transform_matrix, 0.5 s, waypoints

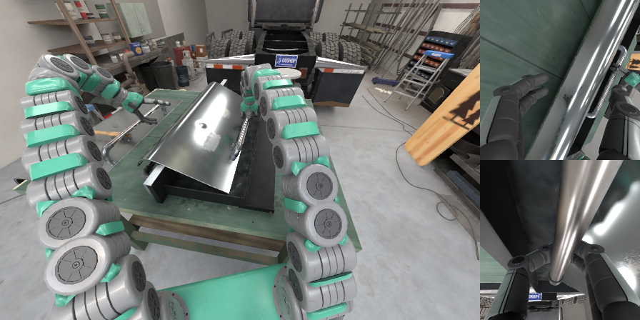R 866 -216 1002, 41 -8 -91, 19 98 0, 0, tips 0 -6 142, 12 -1 144, -12 4 145. L 801 258 1098, 22 -57 -79, 12 -79 60, 97, tips 0 88 139, 12 -26 146, -12 -26 147. Camera 31 -15 1495, 70 -13 -70, -18 -98 0
right matrix: -0.890 0.189 0.415 0.866 0.174 0.982 -0.075 -0.216 -0.422 0.005 -0.907 1.002; gripper: 0.000; thumb: 0.000 -0.006 0.142; index: 0.012 -0.001 0.144; middle: -0.012 0.004 0.145
left matrix: 0.968 0.124 0.216 0.801 0.229 -0.787 -0.573 0.258 0.099 0.604 -0.790 1.098; gripper: 0.097; thumb: 0.000 0.088 0.139; index: 0.012 -0.026 0.146; middle: -0.012 -0.026 0.147

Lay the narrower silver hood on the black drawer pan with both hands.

right matrix: -0.892 0.189 0.410 0.861 0.158 0.981 -0.109 -0.231 -0.423 -0.033 -0.906 1.004; thumb: 0.000 0.010 0.133; index: 0.012 -0.015 0.137; middle: -0.012 -0.009 0.139
left matrix: 0.844 0.404 0.353 0.814 0.519 -0.782 -0.346 0.326 0.137 0.475 -0.869 1.118; gripper: 0.098; thumb: 0.000 0.089 0.139; index: 0.012 -0.027 0.146; middle: -0.012 -0.027 0.146
